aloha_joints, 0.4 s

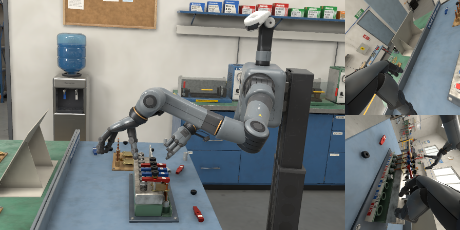R joints 4 15 -59 120 -7 -53 -26, 428 107 131, 64 4 -77, 11 98 14, 17, tips 17 23 123, 26 69 125, 6 44 75, -13 40 67. L joints 2 66 16 101 67 -72 -14, 541 540 269, 5 16 -99, -96 26 -1, 96, tips 17 13 122, 29 -106 123, 6 -107 125, -18 -107 121. Torso joints 768. Base. Camera 222 1826 719, 11 -97 -23, -99 -13 5
[0.036, 1.154, 0.271, 1.764, 1.171, -1.256, -0.241, 1.00, 0.017, 0.013, 0.122, 0.029, -0.106, 0.123, 0.006, -0.107, 0.125, -0.018, -0.107, 0.121, 0.076, 0.270, -1.031, 2.094, -0.114, -0.923, -0.457, 0.18, 0.017, 0.023, 0.123, 0.026, 0.069, 0.125, 0.006, 0.044, 0.075, -0.013, 0.040, 0.067, 0.768, 0.000, 0.000, 0.000]

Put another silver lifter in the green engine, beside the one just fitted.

[0.038, 1.154, 0.268, 1.763, 1.170, -1.256, -0.240, 1.00, 0.017, 0.013, 0.122, 0.029, -0.106, 0.123, 0.006, -0.107, 0.125, -0.018, -0.107, 0.121, -0.018, 0.214, -1.061, 2.007, -0.521, -0.971, -0.144, 0.18, 0.017, 0.023, 0.123, 0.026, 0.069, 0.125, 0.006, 0.044, 0.075, -0.013, 0.040, 0.067, 0.768, 0.000, 0.000, 0.000]
